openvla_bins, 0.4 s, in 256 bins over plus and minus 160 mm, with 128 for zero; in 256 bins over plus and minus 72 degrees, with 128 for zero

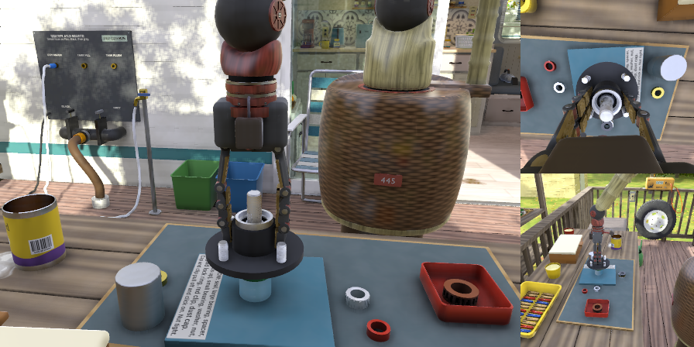R -9 76 586, 1 94 33, -100 -1 7, 60. Camera 400, -1 -94 -34

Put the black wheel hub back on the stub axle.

128 143 134 128 128 128 96
